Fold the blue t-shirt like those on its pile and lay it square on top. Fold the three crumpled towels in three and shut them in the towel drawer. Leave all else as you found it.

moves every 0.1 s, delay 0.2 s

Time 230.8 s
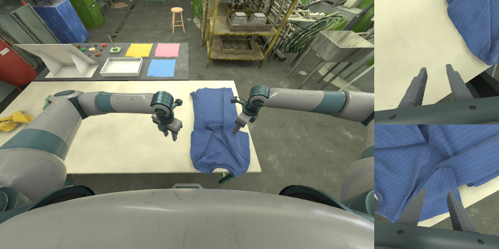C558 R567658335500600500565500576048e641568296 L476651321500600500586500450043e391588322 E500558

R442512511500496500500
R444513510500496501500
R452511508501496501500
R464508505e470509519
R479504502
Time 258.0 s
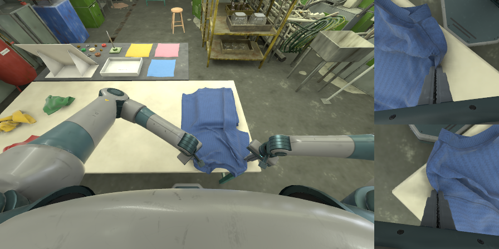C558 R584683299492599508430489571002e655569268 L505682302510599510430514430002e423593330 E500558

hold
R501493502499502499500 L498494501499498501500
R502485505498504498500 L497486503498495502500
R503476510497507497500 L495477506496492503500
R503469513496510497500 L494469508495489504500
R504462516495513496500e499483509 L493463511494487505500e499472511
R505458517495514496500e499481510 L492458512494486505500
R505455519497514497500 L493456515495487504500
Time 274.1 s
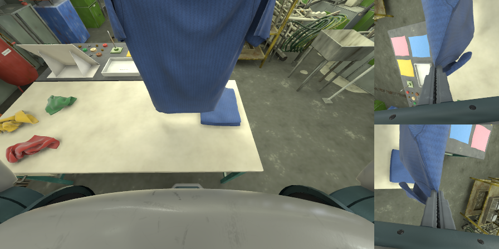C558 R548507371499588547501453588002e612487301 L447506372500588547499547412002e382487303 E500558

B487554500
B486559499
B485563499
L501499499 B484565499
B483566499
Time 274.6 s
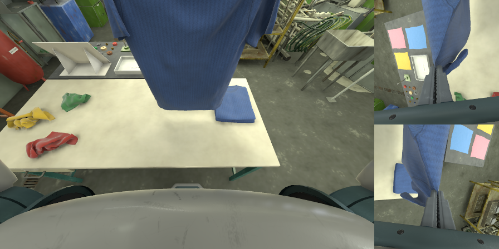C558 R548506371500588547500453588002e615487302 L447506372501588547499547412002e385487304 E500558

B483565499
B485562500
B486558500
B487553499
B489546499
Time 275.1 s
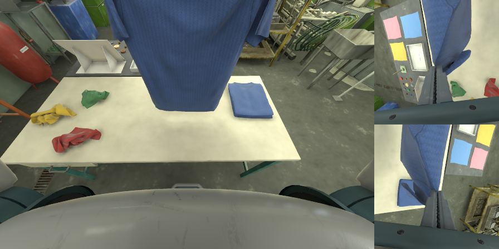C558 R548506371500588547500453588002e616487302 L447506372501588547499547412002e386487304 E500558

B491537500
B493527500
B495517500
B498508500
hold
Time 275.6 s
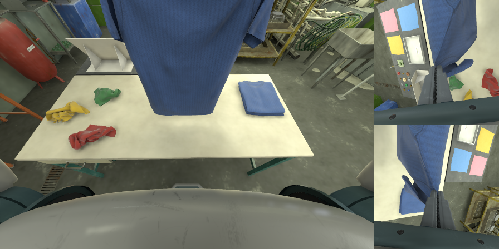C558 R549506372501588547500453588002e615487302 L448506372501588547500547412002e385487304 E500558

hold
hold
hold
hold
hold
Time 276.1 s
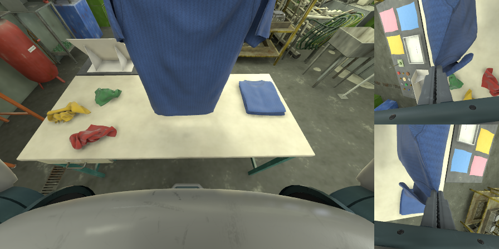C558 R548506372500588547500453588002e611487301 L447506372500588547499547412002e382487303 E500558

hold
hold
hold
hold
hold
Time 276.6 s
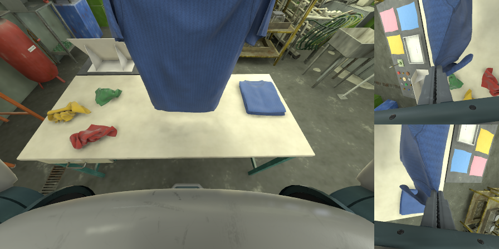C558 R548506371500588547500453588002e612487301 L447506372501588547499547412002e382487303 E500558

hold
hold
hold
hold
hold
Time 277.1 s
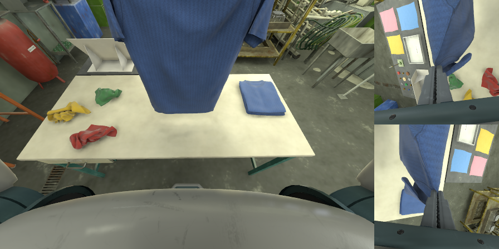C558 R548506371500588547500453588002e612487301 L447506372501588547499547412002e382487303 E500558

hold
hold
hold
hold
hold
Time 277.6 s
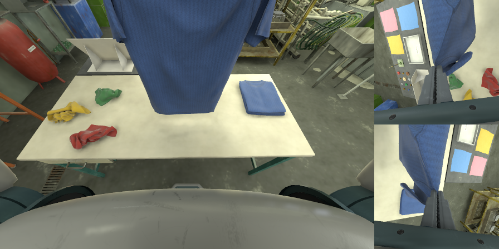C558 R548506371500588547500453588002e612487301 L447506372501588547499547412002e382487303 E500558

hold
hold
hold
hold
hold
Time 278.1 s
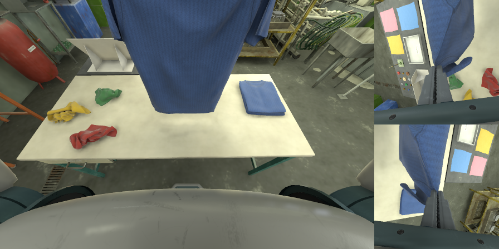C558 R548506371500588547500453588002e612487301 L447506372501588547499547412002e382487303 E500558

hold
hold
hold
hold
hold
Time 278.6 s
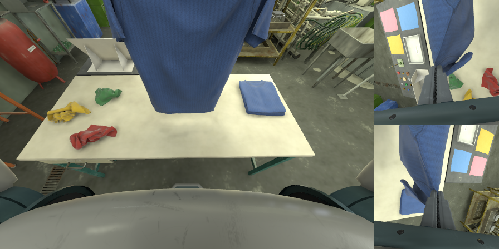C558 R548506371500588547500453588002e612487301 L447506372501588547499547412002e382487303 E500558

hold
hold
hold
hold
hold
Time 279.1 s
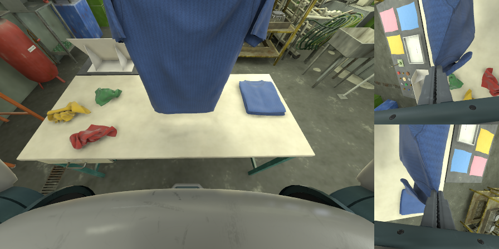C558 R548506371500588547500453588002e612487301 L447506372501588547499547412002e382487303 E500558

hold
hold
hold
hold
hold
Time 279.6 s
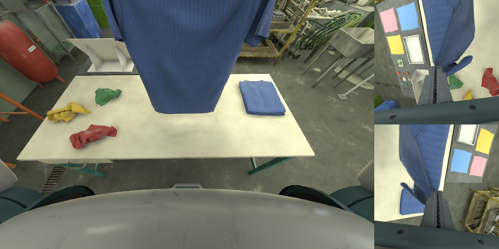C558 R548506371500588547500453588002e612487301 L447506372501588547499547412002e382487303 E500558

hold
hold
hold
hold
hold
hold
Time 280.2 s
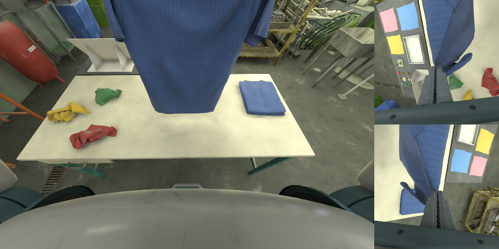C558 R548506371500588547500453588002e612487301 L447506372501588547499547412002e382487303 E500558

R500499507502500500500 L499499507502500500500
R499499517504500500500 L499499516504500500500
R499499529506500500500 L498499528506500500500
R498499538509500500500 L498499538508500500500
R498499546510500500500 L498499546510499500500
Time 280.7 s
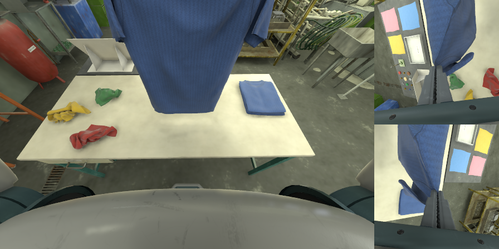C558 R548506374500588548500452588002e612487302 L447506374501588548499548412002e382488304 E500558

R498499551512500500500e490508514 L498499550512499500500e508509513
R498499553513500500500e489509514 L498500552513500500500e508509513
R499500554513500500500e489511515 L497500553513500500500
R498500554513500500500e488513517 L497500553513500500500
R498501554513499500500e488514517 L497500554513500500500
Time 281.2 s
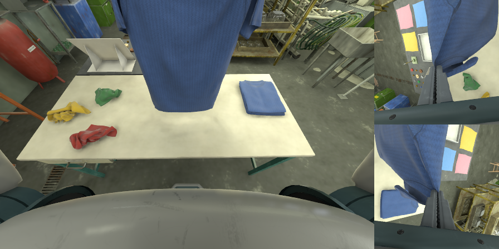C558 R547506393500581559500441581002e608490307 L446507393500581559500559419002e385491308 E500558

R499502555513500500500e487515518 L498501554514500500500
R499502554513500500500e486515518 L498502554514499500500
R499502554513500500500e485516518 L498502553513499500500
R499502553513500500500e485517517 L498502552513500501500
R499502552513499500500e483518518 L499502552513500501500
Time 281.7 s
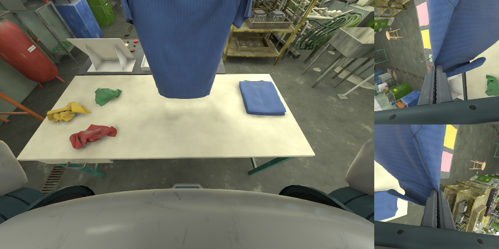C558 R547508417500570572500428570002e602495314 L446508417500569572500572431002e389496314 E500558

R499502552513500500500e481519519 L499502552513500500500
R499504552513500500500e480520519 L499503552513500500500
R499506552513500500500e478521520 L499505552513500500500
R499508552513500500500e476522520 L499507552513500500500
R499509551513500500500 L499509551513500500500
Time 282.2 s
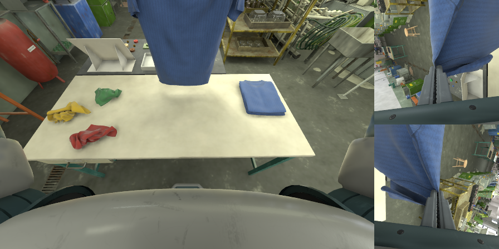C558 R547509440500557582500418557002e596502321 L445509439500557582500582443002e396502321 E500558

R500510551513500500500 L499511550513500500500
R500511549513500500500 L500512549513500500500
R500512546512500501500 L500511546512500500500
R500511540511500501500 L500510541511500500500
R500509532509500500500 L500508532509499500500
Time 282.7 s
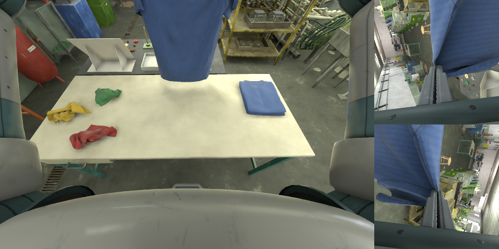C558 R547514462500542591499409542002e586511328 L445514462500542591500591458002e405511328 E500558

R500506523507500500500 L501506523507499500500
R500503512505500500500 L500503512
L500500503503500500500
L500499498
hold
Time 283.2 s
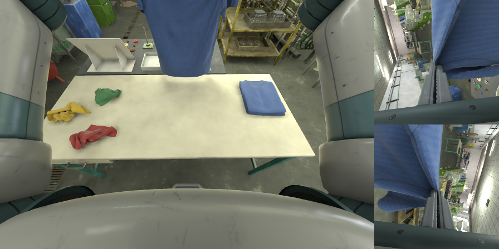C558 R546519476499532595500405532002e575518333 L445519476500532595501595468002e416518333 E500558

L500499497
hold
hold
hold
L501498496
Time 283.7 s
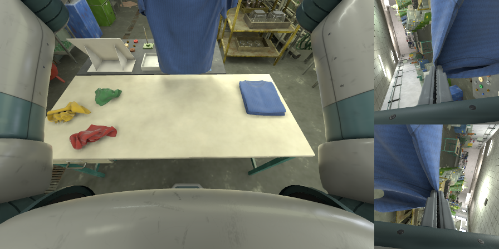C558 R547518477499531595500405531002e575519334 L445519476500531595500595469002e416519334 E500558

R500499495
L501498496
hold
hold
R500499497
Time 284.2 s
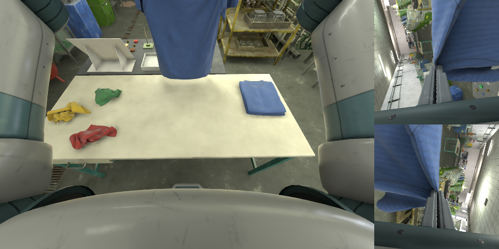C558 R547519477499531595500405531002e575519333 L445518476500531595500595469002e416519334 E500558

hold
hold
hold
hold
hold
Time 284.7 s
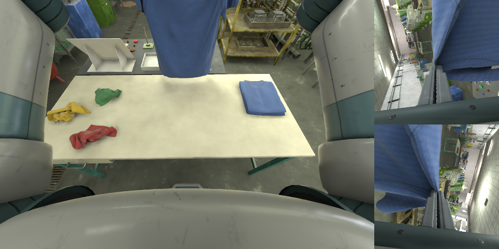C558 R547519477499531595500405531002e575519333 L445519476500531595500595469002e416519334 E500558

hold
R500499496 L500499496
R500503492500500500500 L500503492500500500500
R501509487499500500500 L500509487499500500500
R501515481498500500500 L501515481498500500500
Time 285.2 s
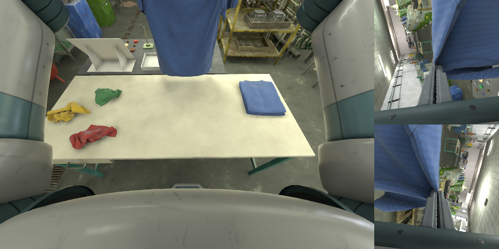C558 R547519477499531595500405531002e575519333 L445519476500531595500595469002e416519334 E500558

R500520476498500500500e525504495 L500520477497500500500e478504495
R500525472497500500500 L501525472497500500500
R500528469496500500500 L500528469496500500500
R501530467496500500500 L500530467496500500500
R501531467496500500500 L500531468496500500500
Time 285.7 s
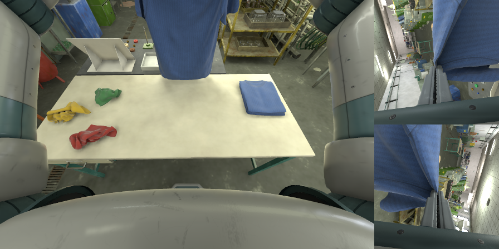C558 R547525470500533595500405533002e586519331 L445525470500533594500594467002e406519331 E500558

R501531467496500500500 L500531468496500500500
R500530467496499500500 L501530467496500500500
R500530467496499500500 L501529467496501500500
R500530466496500500500 L500529467496500500500
R501529466496500500500e518508493 L500529467496500500500e482508493
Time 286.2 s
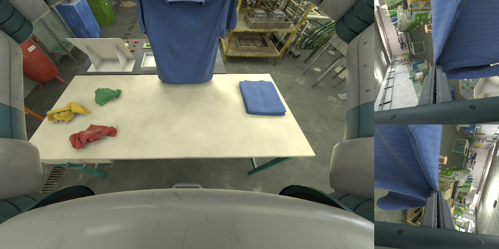C558 R547538457500538593500407538002e599523327 L445538457499538593500593462002e393523327 E500558

R500529467496500500500 L500529467496500500500
R501528467496500500500 L500529466496500500500
R501529467496500500500 L501529466496500500500
R501529467496500500500 L501530466496500500500
R500530467496500500500 L500530467496500500500
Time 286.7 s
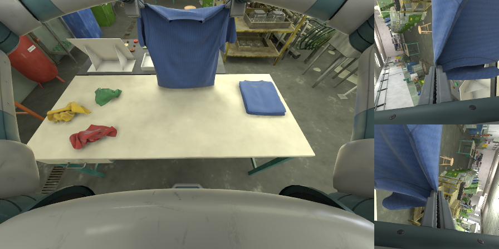C558 R547551443500543590500410543002e609527323 L445551443500543590500590457002e383527323 E500558

R500530467496500500500 L501530467496500500500
R500529466496500500500 L500529467496500500500
R501529466496500500500e511508494 L501529467496500500500e491508495
R501529466496500500500 L500529467496500500500
R501529467496500500500 L501528466496500500500
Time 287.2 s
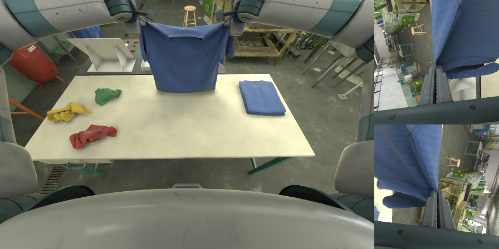C558 R547564430500547588500412547002e616532320 L446564430500548588500588452002e376532320 E500558

R500529467495500500500 L500528466496500500500
R500529467495500500500 L500529467496500500500
R500529467496500500500 L500530467496500500500
R501529466496500500500 L500530467496500500500
R500529466496500500500 L501528467496500500500
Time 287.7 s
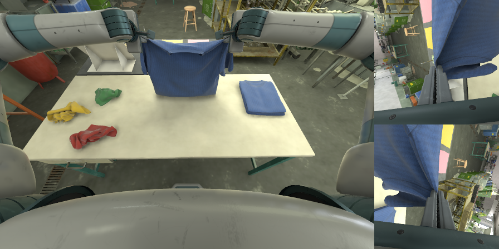C558 R547576416499552585500415552002e621535317 L446576416500552585500585448002e371536317 E500558

R501526469496500500500 L501526469496500500500
R500524472e503508498 L500523472496500500500
R500518478497500500500e501505499 L500519477
R500514482 L500514483498500500500
R500509489 L501508489e500500500
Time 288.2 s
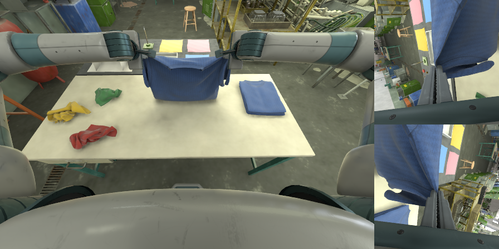C558 R547589404500557582500418557002e625541315 L446588403500557582500582443002e368541315 E500558

Le501499501
L500500497
hold
hold
hold
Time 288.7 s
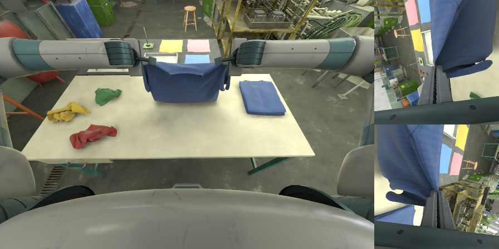C558 R547593399499558581500419558002e626542314 L446593399500558581500581442002e367542314 E500558

hold
hold
R501498500 L500499500
hold
L500499499499500500500
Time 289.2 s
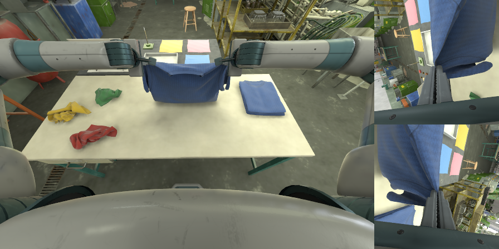C558 R547593399499558581500419558002e626542314 L446593399500558581500581442002e367543314 E500558

hold
hold
hold
hold
hold
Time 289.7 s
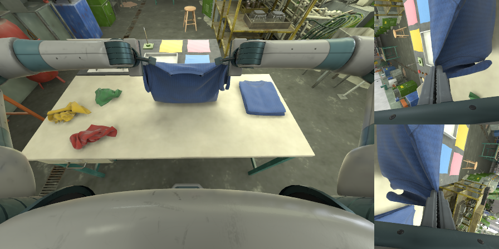C558 R547593400499558581500419558002e626542314 L446593399500559581500581441002e367543314 E500558

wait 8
R500499498
R500503494499500500500 L500503495
R500508489498500499500 L500508490499500500500
R500515483 L500515483498500500500
R500519478497500500500 L500520478497500500500
R500524474497500500500 L500524474497500500500
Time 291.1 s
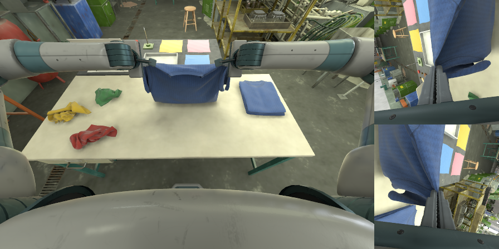C558 R547595398500559581500419559002e626542314 L446595398500559581500581441002e366543314 E500558

R500527471496500500500 L500527471497500500500
R500528469496500500500 L500528469496500500500
R500529469496500500500 L500529468496500500500e499513498
R501529469496500500500e502513498 L501529469496500500500e498512498
R501529469496500500500 L500529469496500500500
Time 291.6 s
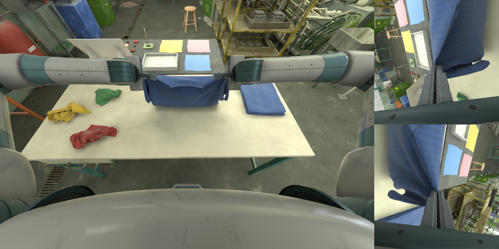C558 R547606387500563578500422563002e628548313 L445606387500563578500578437002e365549313 E500558

R501528468496500500500 L500528469496500500500
R500528468496500500500 L500528468496500500500
R500528468496500500500 L500529467496499500500
R500528468496500500500 L501528468496500500500
R501529468495500500500 L501528468495500500500
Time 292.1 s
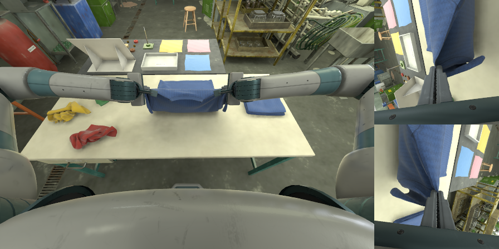C558 R547618374499567574500426567002e629554311 L445618374500567574500574433002e363554311 E500558

R500529468495500499500 L501528468495500500500e502515499
R500528468496500499500 L500528468496500500500e501516498
R500528467496500500500e497517499 L500528468496500500500e501517497
R501528467497500500500 L500528468e500520496
R500528467497500500500 L500528468497500500500e503520497
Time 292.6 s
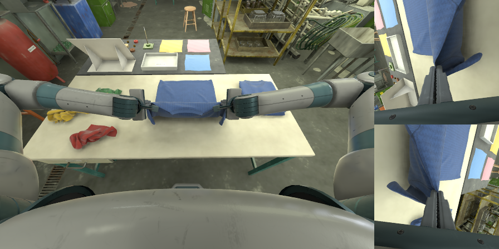C558 R547630361500571570499430571002e629562310 L446630361500571570500570429002e363561310 E500558

R500528468497500500500 L501529467497500500500
R500527468497500500500 L501528468497500500500
R501528468497500500500 L500528468497500500500
R501527467497500500500 L500527467497500500500
R500527467497500500500 L501527467497500500500
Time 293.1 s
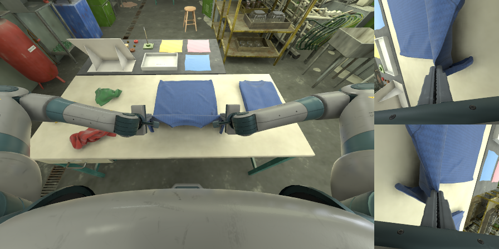C558 R547642348500574567499433574002e629570309 L446642348500574567500567426002e364571309 E500558

R500527467497500500500e496522495 L501527467497500500500
R500527467497500500500 L501527467497500500500
R500527467497500500500 L500527467497500500500e504521494
R501526467497500500500 L500526466497500500500
R501525466497500500500 L501525466497500500500
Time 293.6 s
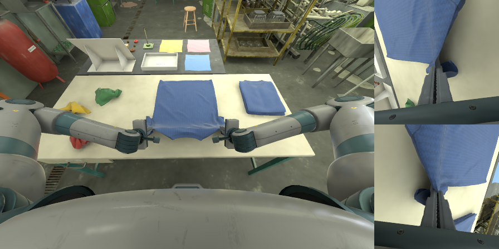C558 R547654335500577564500436577002e628580306 L446654334500577564500564423002e364581306 E500558

R501524466497500500500 L500525465497500500500
R500524465497500500500e495523491 L500524466497500500500
R500522468e495521492 L500522468
R500519471498500500500 L500519471498500500500
R501515476498500500500 L501515476498500500500
